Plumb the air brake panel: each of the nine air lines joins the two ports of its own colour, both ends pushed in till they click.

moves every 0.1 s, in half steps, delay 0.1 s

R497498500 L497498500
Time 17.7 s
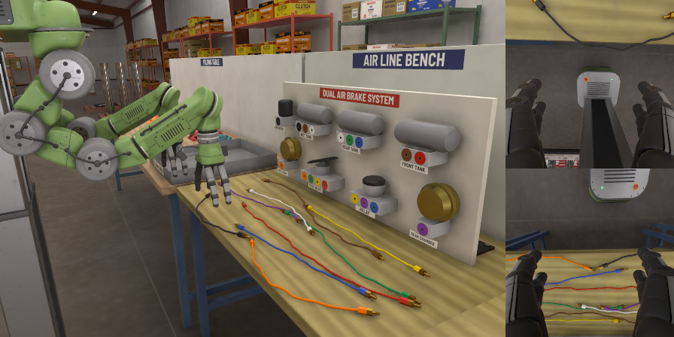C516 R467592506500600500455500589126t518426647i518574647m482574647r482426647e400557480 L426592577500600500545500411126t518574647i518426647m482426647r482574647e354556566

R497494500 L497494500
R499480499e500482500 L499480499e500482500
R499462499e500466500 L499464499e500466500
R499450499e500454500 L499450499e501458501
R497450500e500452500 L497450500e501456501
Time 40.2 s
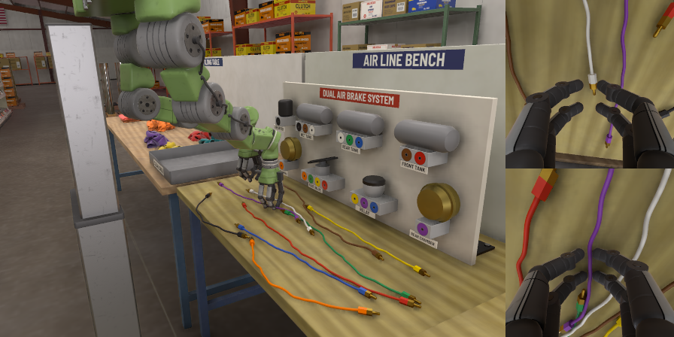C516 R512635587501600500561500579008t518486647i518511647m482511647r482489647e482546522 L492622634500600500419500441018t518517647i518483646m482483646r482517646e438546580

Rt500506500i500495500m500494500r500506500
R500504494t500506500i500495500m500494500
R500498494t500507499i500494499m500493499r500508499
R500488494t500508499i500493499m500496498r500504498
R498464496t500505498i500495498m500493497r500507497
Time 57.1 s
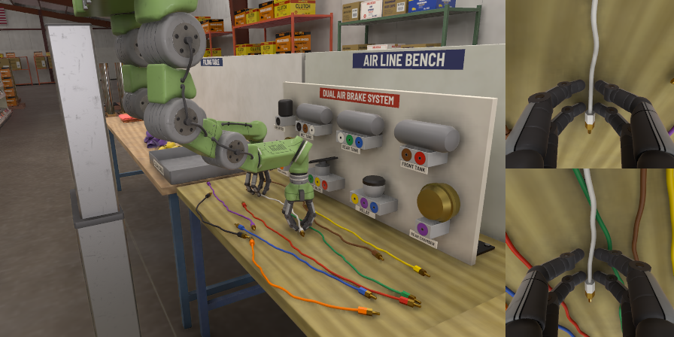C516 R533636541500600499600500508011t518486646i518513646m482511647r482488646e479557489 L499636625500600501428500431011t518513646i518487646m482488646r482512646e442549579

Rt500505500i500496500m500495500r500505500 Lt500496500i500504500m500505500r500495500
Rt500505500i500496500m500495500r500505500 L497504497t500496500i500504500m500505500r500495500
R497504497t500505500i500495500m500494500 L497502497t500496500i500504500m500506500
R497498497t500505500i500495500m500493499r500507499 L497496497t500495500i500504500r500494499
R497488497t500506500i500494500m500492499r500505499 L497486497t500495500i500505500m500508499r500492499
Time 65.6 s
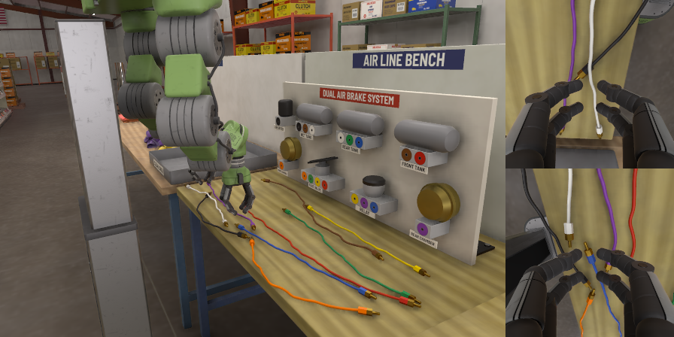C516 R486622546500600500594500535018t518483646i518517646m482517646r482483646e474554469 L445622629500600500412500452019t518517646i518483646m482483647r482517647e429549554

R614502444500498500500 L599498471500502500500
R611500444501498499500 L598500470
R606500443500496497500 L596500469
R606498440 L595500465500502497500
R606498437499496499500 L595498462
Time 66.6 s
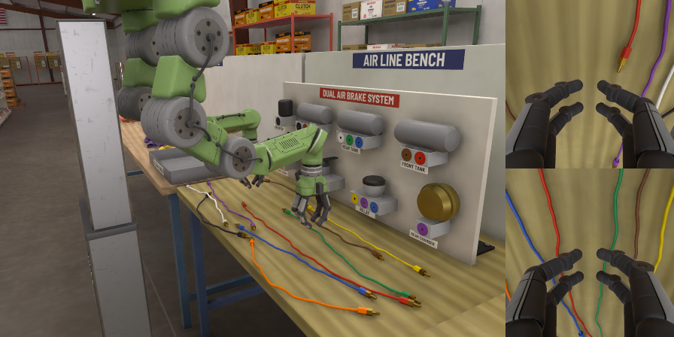C516 R545622514499600501591500541018t518483646i518517646m482517646r482483646e487555464 L498622610499600500410500455019t518517646i518483646m482483647r482517647e445547556

R600498426499496499500 L589498444
R599500425499494499500 L589500441499502499500
R599498425500494497500 L588498439
R600498423500494497500 L586498438499502499500
R598498422499494499500 L586498435
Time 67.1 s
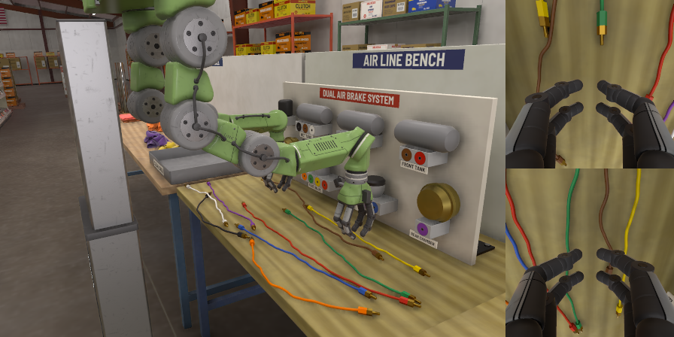C516 R570622496499600501589500545018t518483646i518517646m482517646r482483646e500553464 L521622596499600500410499457019t518517646i518483646m482483647r482517647e456544557

R594496421499494499500 L585498434500502497500
R587496425500494497500 L576498437500504497500
R576496434500496497500 L565498443
R553496451 L548498457
R531496472497498497500 L527498473
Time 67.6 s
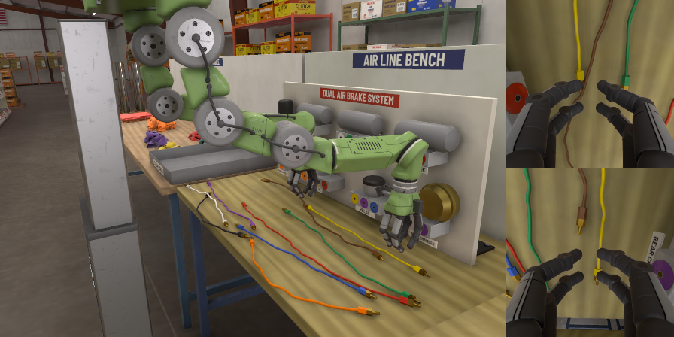C516 R596622475499600501587500550018t518483646i518517646m482517646r482483646e522546460 L544622579500600500409500459019t518517646i518483646m482483647r482517647e474540554

R511496488e514502499 L509498490
hold
R496498502
hold
L497500500
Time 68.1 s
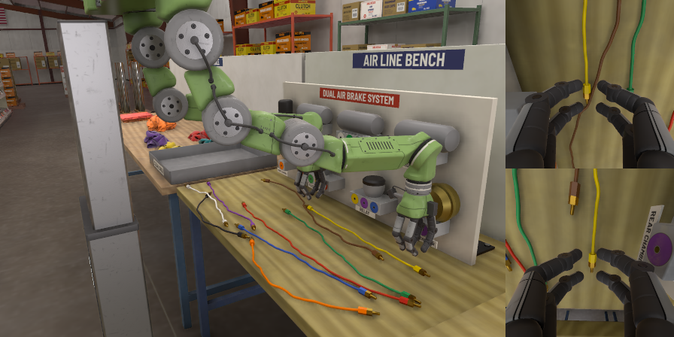C516 R599622473500600499586500550018t518483646i518517646m482517646r482483646e523547460 L547622576500600500409500459019t518517646i518483646m482483647r482517647e475540554

hold
hold
R496498502
hold
hold
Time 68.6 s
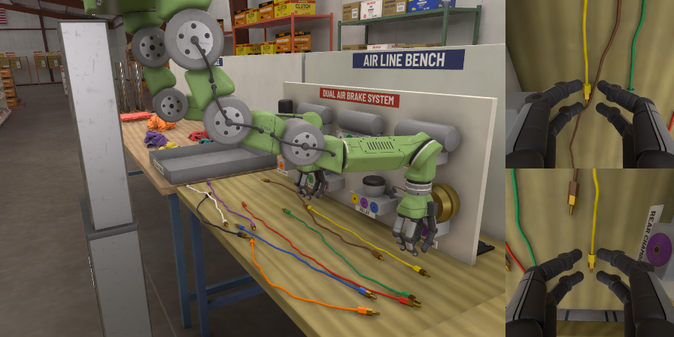C516 R599622473500600499586500550018t518483646i518517646m482517646r482483646e523547460 L547622576500600500409500459019t518517646i518483646m482483647r482517647e475540554

hold
hold
R496506507500502500500 L503506494t500496500i500504500m500504500r500496500
R495518514500506500500 L508518488500502500500t500496499i500506499m500507498r500493498
R493534523500510500500 L515534481501502501500t500499500i500501500m500502500r500498500
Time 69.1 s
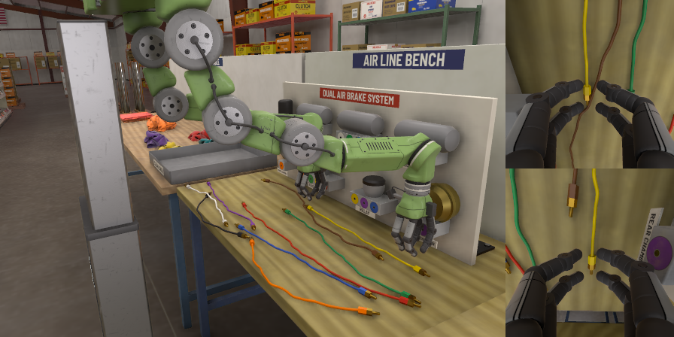C516 R599623474500600499587500549018t518483646i518517646m482517646r482483646e523547460 L548623576500600500409500459015t518515646i518484646m482485647r482516647e475540554

R493546529500512500500 L519544477t500498499i500503499m500504499r500496499
R495546520 L513546482t500492497i500510496m500511496r500489496
R496538510501504499500 L505540491t500499500i500501500m500502500r500498500
R496528502 L498528496t500495499i500508498m500508497r500492497
R496516499 L496516499t500504502i500495502m500494502r500506502
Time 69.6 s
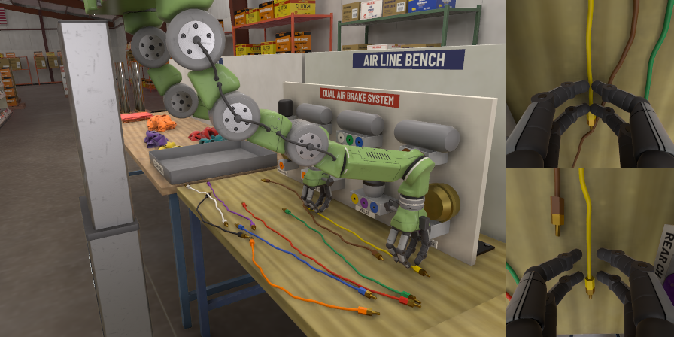C516 R598635479500600500590500543018t518483646i518517646m482517646r482483646e526548463 L551635572499600501408499460004t518511645i518491645m482493645r482508644e483542553

L496508499i500496502
Rt500502499i500497499m500497499r500503499 Lr500508503
Rt500505498i500492497m500492497r500508497 Lr500509504
Rt500509497i500487495m500487495r500513495
Ri500489496m500489496 Lt500501501r500502501
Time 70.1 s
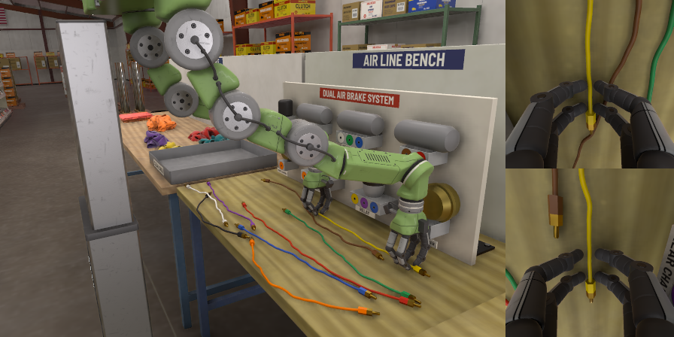C516 R598636478500600500590500543011t518486645i518513644m482512645r482488644e526548463 L552636572500600501408500460009t518513646i518488646m482488646r482513646e483542554

R497500500t500507498i500490497m500490497r500509497 Lt500497501i500503501m500503501r500497501
R497500500t500510496i500486494m500483493r500517493 Lt500496500m500504500r500496500
Rt500511495i500485493m500482492r500518492 Lt500495500i500504500m500505500r500495500
Ri500485493 L494508500t500495500i500506500m500506500r500494500
Rt500511495m500482491r500518491 Lt500495500r500495500
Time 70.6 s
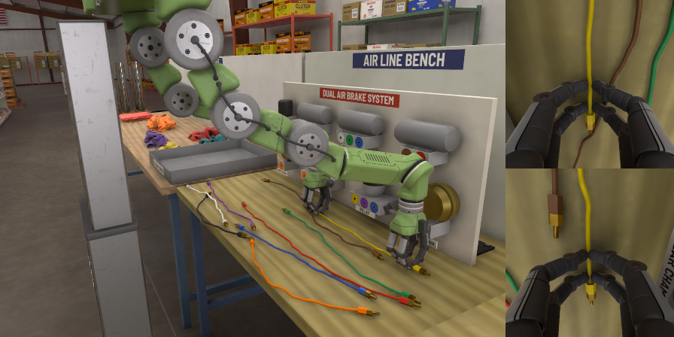C516 R598636478500600500590500543000t518491644i518506643m482508644r482491644e526548463 L552635572500600501408500460003t518509647i518491647m482491647r482511647e483542554

L493506499t500494500i500506500m500506500r500494500
Ri500485492 Lt500493499i500507499m500507499r500492499
R499500501t500512495m500481491r500519491 Lt500497499i500508499m500508499r500491499
R499496501 L493506499t500494497i500507497m500508497r500492497
R497488500i500484492e501496501 L493500499t500487494i500517492m500517492r500482492e494512497
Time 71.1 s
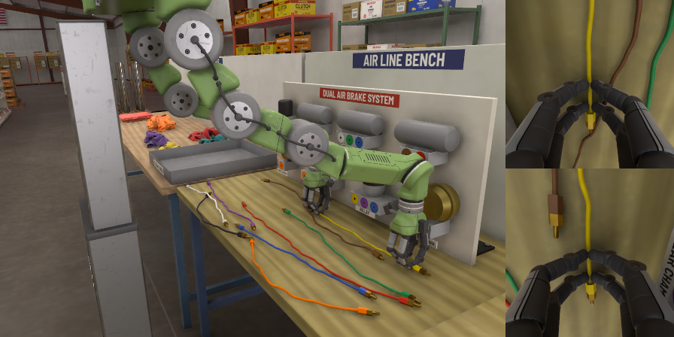C516 R598636478500600500590500543000t518492644i518506643m482508644r482492644e526548463 L552635572500600501408500460000t518508648i518492649m482492649r482510649e483542553

R496476502t500512494m500480490r500520490e492498500 L491484498t500480490i500525485m500526485r500473485
R490456502i500483491e482504499 L491460492t500478489i500529483m500530482r500470483
R482444502 L490444488
R478446504t500513494e489502501 L485448484e480500490
R479460502 L487460485
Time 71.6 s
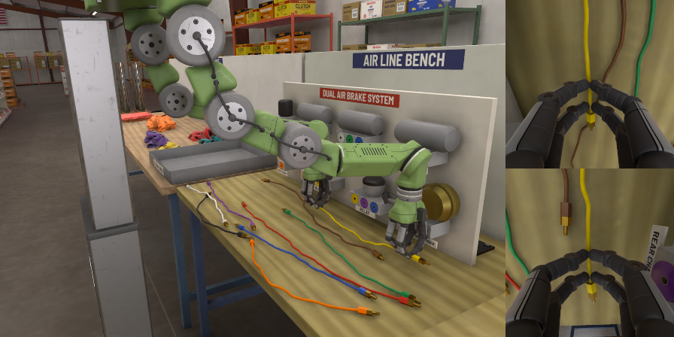C516 R595626479500600500590500543000t518492645i518506644m482508645r482492645e520549462 L550626569500600501408500460000t518507648i518492648m482493649r482510649e477542551

R490478502 L494480492
Ri500482491
hold
Rr500521490
Rm500479490
